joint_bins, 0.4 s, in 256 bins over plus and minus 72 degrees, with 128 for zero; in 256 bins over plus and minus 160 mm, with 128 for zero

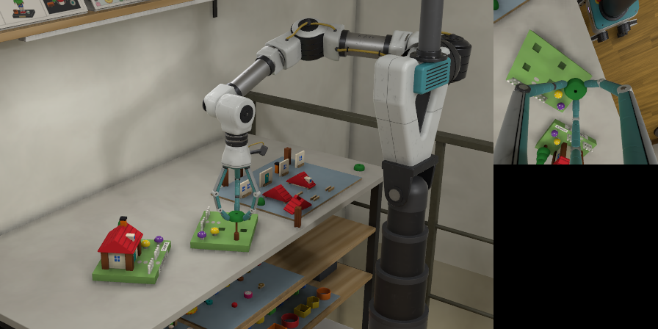R joints 96 -17 -113 75 -78 68 139, 361 272 98, 0 0 -100, -64 77 0, 41, tips 0 -27 199, 23 13 199, -23 14 199. Torso joints 404. Base. Camera -922 1676 1001, 62 -69 -37, -75 -66 0

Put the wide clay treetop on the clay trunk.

127 128 127 127 127 127 128 38 128 128 128 128 128 128 128 128 128 128 128 128 128
